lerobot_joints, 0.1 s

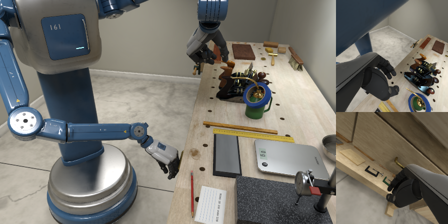R joints 44 5 -93 77 11 -44 53, 588 264 -26, 7 7 -100, 70 70 10, 7, tips 21 52 177, 30 81 178, 6 81 178, -18 81 173, -39 84 155. L joints 119 38 -125 86 114 -115 -113, 673 432 547, 9 63 -77, 94 20 27, 35, tips 21 -38 176, 34 -95 178, 9 -94 178, -14 -57 94, -30 -55 84. Torso joints 416. Camera 1337 -226 873, -71 46 -53, 55 84 0
{"right_j1.pos": 44.3, "right_j2.pos": 4.7, "right_j3.pos": -93.2, "right_j4.pos": 77.2, "right_j5.pos": 11.4, "right_j6.pos": -43.7, "right_j7.pos": 53.3, "right_grip.pos": 5, "right_thumb_x.pos": 21.1, "right_thumb_y.pos": 52.3, "right_thumb_z.pos": 176.7, "right_index_x.pos": 29.7, "right_index_y.pos": 81.0, "right_index_z.pos": 177.5, "right_middle_x.pos": 5.8, "right_middle_y.pos": 81.1, "right_middle_z.pos": 177.6, "right_ring_x.pos": -17.6, "right_ring_y.pos": 81.2, "right_ring_z.pos": 172.8, "right_little_x.pos": -39.4, "right_little_y.pos": 83.9, "right_little_z.pos": 155.2, "left_j1.pos": 119.1, "left_j2.pos": 38.2, "left_j3.pos": -125.2, "left_j4.pos": 86.5, "left_j5.pos": 114.4, "left_j6.pos": -115.3, "left_j7.pos": -112.8, "left_grip.pos": 26, "left_thumb_x.pos": 21.1, "left_thumb_y.pos": -38.1, "left_thumb_z.pos": 176.3, "left_index_x.pos": 33.6, "left_index_y.pos": -94.8, "left_index_z.pos": 178.1, "left_middle_x.pos": 8.7, "left_middle_y.pos": -94.2, "left_middle_z.pos": 177.9, "left_ring_x.pos": -13.8, "left_ring_y.pos": -56.6, "left_ring_z.pos": 94.2, "left_little_x.pos": -30.0, "left_little_y.pos": -55.1, "left_little_z.pos": 84.4, "t1.pos": 415.7}

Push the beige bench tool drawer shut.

{"right_j1.pos": 45.3, "right_j2.pos": 3.7, "right_j3.pos": -93.5, "right_j4.pos": 75.9, "right_j5.pos": 14.0, "right_j6.pos": -44.0, "right_j7.pos": 52.0, "right_grip.pos": 6, "right_thumb_x.pos": 21.2, "right_thumb_y.pos": 52.4, "right_thumb_z.pos": 176.7, "right_index_x.pos": 29.7, "right_index_y.pos": 81.0, "right_index_z.pos": 177.5, "right_middle_x.pos": 4.8, "right_middle_y.pos": 84.1, "right_middle_z.pos": 179.6, "right_ring_x.pos": -17.6, "right_ring_y.pos": 81.2, "right_ring_z.pos": 172.8, "right_little_x.pos": -39.4, "right_little_y.pos": 83.9, "right_little_z.pos": 155.2, "left_j1.pos": 119.1, "left_j2.pos": 38.3, "left_j3.pos": -125.2, "left_j4.pos": 86.4, "left_j5.pos": 114.3, "left_j6.pos": -115.3, "left_j7.pos": -112.9, "left_grip.pos": 25, "left_thumb_x.pos": 21.2, "left_thumb_y.pos": -38.2, "left_thumb_z.pos": 176.3, "left_index_x.pos": 33.6, "left_index_y.pos": -94.8, "left_index_z.pos": 178.1, "left_middle_x.pos": 8.6, "left_middle_y.pos": -93.8, "left_middle_z.pos": 178.0, "left_ring_x.pos": -13.9, "left_ring_y.pos": -56.6, "left_ring_z.pos": 94.1, "left_little_x.pos": -29.6, "left_little_y.pos": -55.0, "left_little_z.pos": 84.4, "t1.pos": 415.8}
